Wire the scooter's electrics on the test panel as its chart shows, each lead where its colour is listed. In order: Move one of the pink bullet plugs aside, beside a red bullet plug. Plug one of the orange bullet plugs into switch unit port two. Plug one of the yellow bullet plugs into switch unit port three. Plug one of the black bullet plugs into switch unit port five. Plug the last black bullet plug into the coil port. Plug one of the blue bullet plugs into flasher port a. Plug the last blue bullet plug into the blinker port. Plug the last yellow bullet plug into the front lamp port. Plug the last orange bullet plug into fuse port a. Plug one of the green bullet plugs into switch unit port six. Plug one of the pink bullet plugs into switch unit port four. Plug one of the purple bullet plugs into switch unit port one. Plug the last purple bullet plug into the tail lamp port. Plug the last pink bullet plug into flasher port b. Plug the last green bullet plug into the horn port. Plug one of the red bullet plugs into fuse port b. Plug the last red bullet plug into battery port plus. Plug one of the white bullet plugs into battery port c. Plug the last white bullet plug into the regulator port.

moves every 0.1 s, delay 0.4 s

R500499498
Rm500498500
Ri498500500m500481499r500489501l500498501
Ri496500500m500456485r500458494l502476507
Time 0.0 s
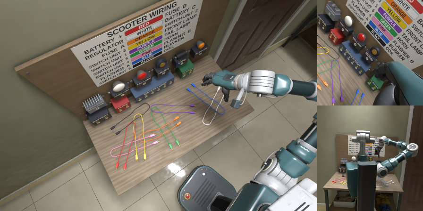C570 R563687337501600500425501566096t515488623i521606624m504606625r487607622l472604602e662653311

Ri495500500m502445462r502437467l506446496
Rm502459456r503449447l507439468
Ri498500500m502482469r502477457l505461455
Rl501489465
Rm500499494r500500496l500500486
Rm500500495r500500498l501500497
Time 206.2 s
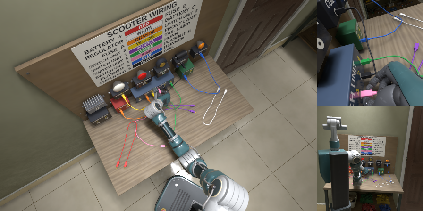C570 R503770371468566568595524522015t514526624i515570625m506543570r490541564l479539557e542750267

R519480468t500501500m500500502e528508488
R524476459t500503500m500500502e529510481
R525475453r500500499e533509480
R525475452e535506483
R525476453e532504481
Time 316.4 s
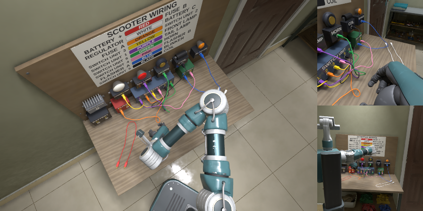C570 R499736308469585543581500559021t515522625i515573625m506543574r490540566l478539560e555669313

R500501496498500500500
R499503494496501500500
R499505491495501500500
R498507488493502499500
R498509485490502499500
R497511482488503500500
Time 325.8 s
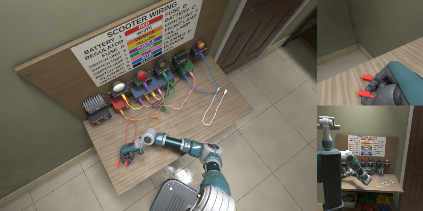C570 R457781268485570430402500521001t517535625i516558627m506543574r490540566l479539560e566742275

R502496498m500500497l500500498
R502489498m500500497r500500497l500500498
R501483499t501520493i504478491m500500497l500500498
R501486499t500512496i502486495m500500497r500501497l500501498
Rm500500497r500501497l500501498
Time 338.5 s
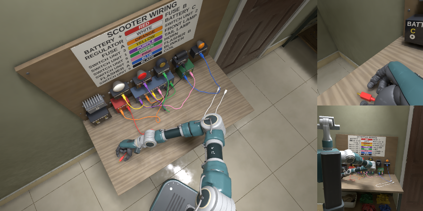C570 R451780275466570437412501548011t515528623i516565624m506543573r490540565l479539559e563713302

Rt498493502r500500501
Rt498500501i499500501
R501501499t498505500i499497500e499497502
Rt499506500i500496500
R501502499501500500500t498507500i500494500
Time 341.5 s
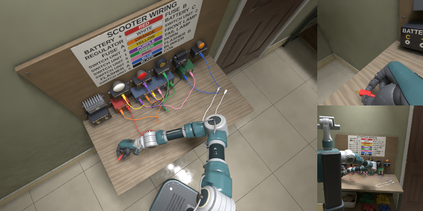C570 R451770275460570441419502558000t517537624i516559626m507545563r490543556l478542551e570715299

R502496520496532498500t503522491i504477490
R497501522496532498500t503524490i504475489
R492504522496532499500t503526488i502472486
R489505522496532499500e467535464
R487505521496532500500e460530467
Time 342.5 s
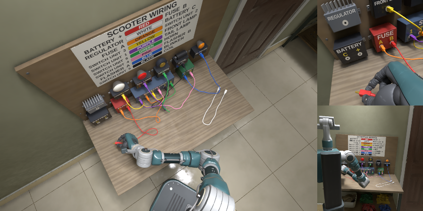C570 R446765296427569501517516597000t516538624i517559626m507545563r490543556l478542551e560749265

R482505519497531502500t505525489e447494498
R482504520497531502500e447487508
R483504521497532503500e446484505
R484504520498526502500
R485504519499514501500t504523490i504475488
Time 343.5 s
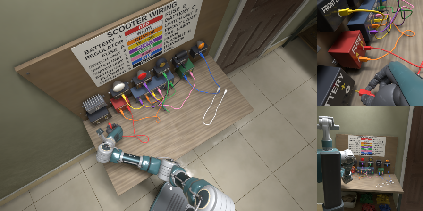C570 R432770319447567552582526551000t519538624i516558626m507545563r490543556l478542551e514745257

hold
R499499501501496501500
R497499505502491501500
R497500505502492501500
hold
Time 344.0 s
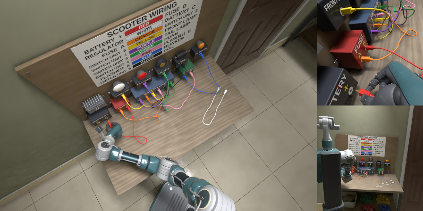C570 R432770320447567552582526551000t519537624i516558625m507546562r490543556l478542551e514745258

hold
hold
R501499500501499501500
R501500502501498501500
R499500504
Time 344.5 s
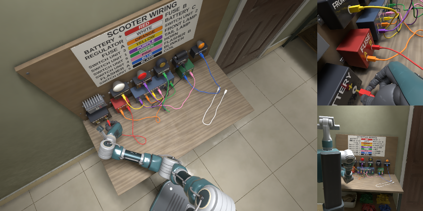C570 R431770321442566548577525558000t519537624i516558625m507546562r490543556l478542551e516746259

R497499505
Rt499512496
Rt498513496i502487496
Rt499516494i503484494
Rt499519493i503481493
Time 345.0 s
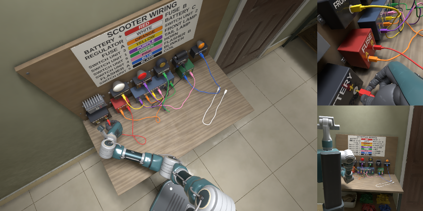C570 R430770323441565548576526559000t518537624i516558625m507546562r490543556l478542551e517746260

Rt500521492i504478491
R499500500t501524490i505475489
R498500501500501500500t501526488i505472487
R496500502500503500500t502526488
R494499504499505499500
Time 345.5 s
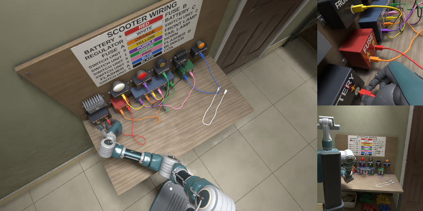C570 R430770323441565548576526559000t517538624i516559626m507546562r490543556l478542551e517745260

R493499505499505499500
hold
R496498503500501501500
hold
hold
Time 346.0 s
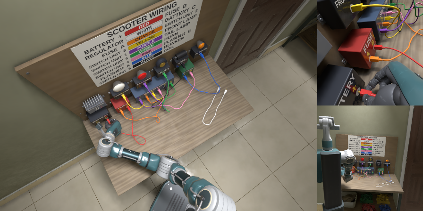C570 R429770324445567550580525554000t515539624i517559626m507546562r490543556l478542551e512743260

hold
R495499502501500500500t505525489
R494499502500501500500
R493498503500502500500
hold
R494498504500501501500
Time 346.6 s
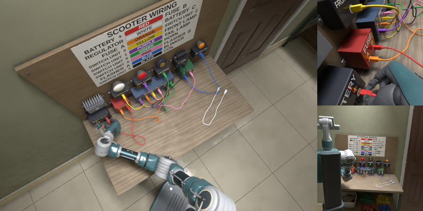C570 R429770324445567551581526553000t515539624i516559626m507546562r490543556l478542551e511743260

hold
hold
hold
R498499500t503513496i502485495
R500498499500500500500t500499500i500499500
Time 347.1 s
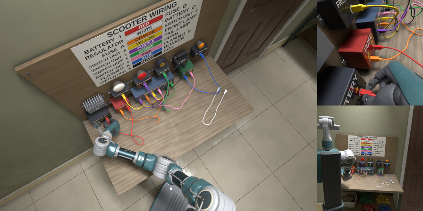C570 R428770325447567552583526550000t516539624i516559626m507546562r490543556l478542551e509742260

Ri500501500
Rt500499500i500501500
Rt500498500i500501500
R502498496t500497500i500501499
R507492488t500490500i500506499m500500503r500498504l500498503
R515487478t500486500i499512498m500498507l500499503
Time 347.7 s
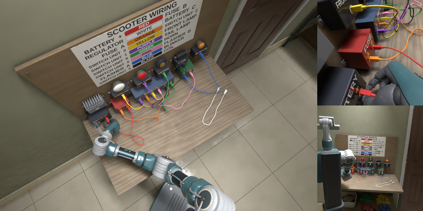C570 R428770325448567552583526550001t515537624i516562627m507546562r490543556l478542551e509742260

R530485468m500498508r500498507l501498506e528517491
R544489463i499504500m500500506r500500504l501500504e540521489
R552493462t500497500m500500505r500500504l500500503e547521486
R554496464l500500502e549519484
R555498465m500499503r500500502e550516484
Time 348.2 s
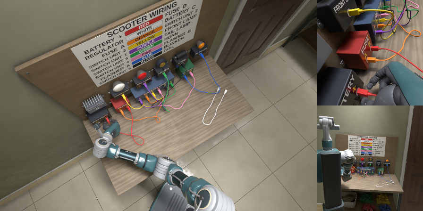C570 R434766318447567552583526550019t515524624i515573625m507544568r490541560l478541554e515746257

R556500466i500499500r500500502e552512484
R558500471l501500501
R559500476r500499501e555506473
R562500484501502499500l500499501e555502472
R563500491501505499500l500499501e554497475
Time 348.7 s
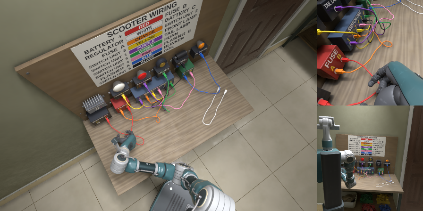C570 R461763300447567552582526550021t515521624i515573625m507543574r490541565l478540558e540755249

R564500500502509498500e547494472
R563500506502511497500e541492473
R561500511502512496500e538490482
R560500516501512496500e536487492
R558500520501513497500e532487494
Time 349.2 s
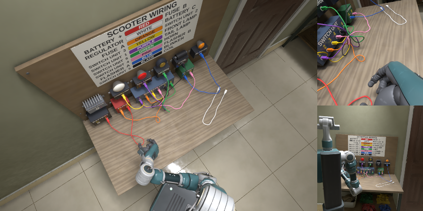C570 R492763294451567555585525546021t515521624i515572625m507543574r490540566l478539560e568755236

R557500523501513497500e525489489
R556499525502512496500e518491485
R555500527501512496500
R554500529501513496500
R553500531501513496500e512494506
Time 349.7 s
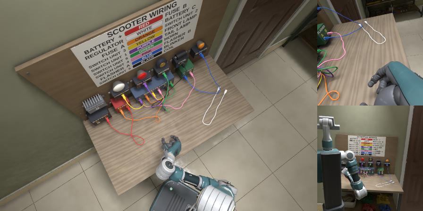C570 R524763303467568565594520527021t515521624i515572625m507543574r490540566l478539560e585749230

R552500533501512496500e507496507
R552500534500512496500e498501505
R551499534500512496500
R550500534500513496500
R548500536500513497500e500498525
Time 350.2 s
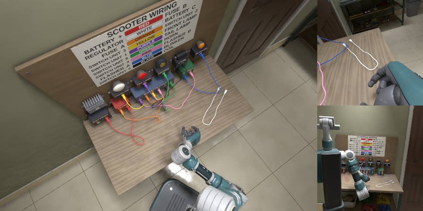C570 R552764319486569571599513507021t515521624i515572625m507543574r490540566l478539560e592746228

R547500539500512497500e501497531
R546499541500512497500e500495536
R543499544499512496500e497495541
R538499548499512496500e493492548
R533500552499512496500e489489553
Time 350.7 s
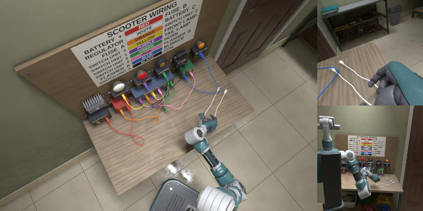C570 R576764336503570572599508488021t515521624i515572625m507543574r490540566l478539560e591746237

R529502555499511497500e485485556
R524505553499508498500e484483554
R516512538500505499500e486487538
R509517520
R503513506
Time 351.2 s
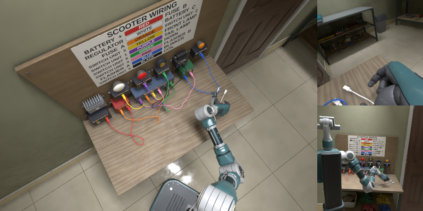C570 R597764360522570568594502467021t515521624i515572625m507543574r490540566l478539560e587741261

R500505501
hold
hold
hold
hold
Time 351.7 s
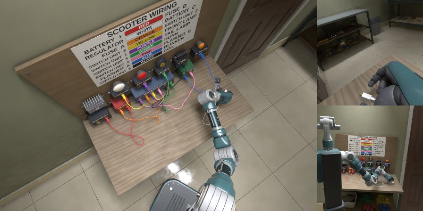C570 R604770374527570566592501462021t515521624i515572625m507543574r490540566l478539560e583738271

R499499500
hold
R499499500
hold
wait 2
R507511499t500501500i500498500
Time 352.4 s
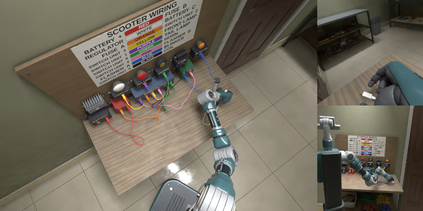C570 R604770375527570566592501462021t515521624i515572625m507543574r490540566l478539560e582738271

R513521499499499500500t500507499i501493499m500500499l501500499
R512523499t500502500i500498500m499500500l501500500
R507516499t500504499i500496499
R502510499t501512497i501488497m500500498r500500498l500500498
R501507499t500500501i500499500m500501500r501500500l500500501
R500503499t501507499i501493499m500500499r500500499l500500499
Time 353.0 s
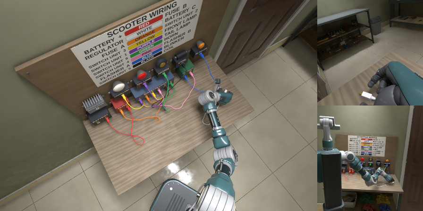C570 R607777375527570566593500463015t515525624i516568625m506543574r490540566l479539559e582738271

Rt499494502i499507502m500500502r500500501l500500501
hold
Rt499494501r500500501
hold
hold
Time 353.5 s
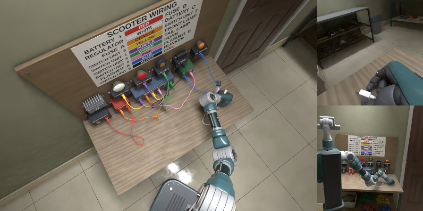C570 R608780375526570566593500463007t516531623i516562624m506543573r490540565l479539559e582738271

Rt500506500i500495500
R499499499500500499500t500505500
Rt500505500i500495500
Rt500504500i500495500
Ri500495500
Rt500504500i501494500
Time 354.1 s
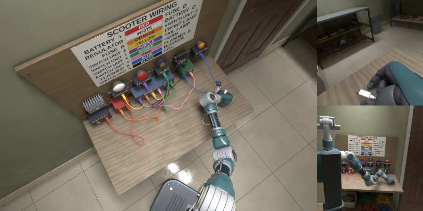C570 R608780375527570566593500463009t515529624i516565626m506543575r490540566l479539559e582738271

Rt500504500i501494500
Rt499500500i500497500
Rt500509497i501490496m500500498r500500499l500500499
Rt502519492i503481491m500500497r500500497l501500497
R500496499t503527488i505475487m500500497
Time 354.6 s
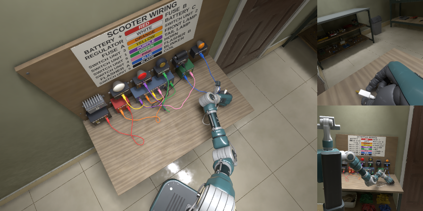C570 R608780375527570566593499463002t515533624i516559626m506543575r490540566l479539559e581738271

R500492499t503526489i505476488m500500497r500500497l501501497
R500486499m500500497r500500497l501501497
R500482498m500500497e506496502
R500486498m500500497r500500497l500500498
hold
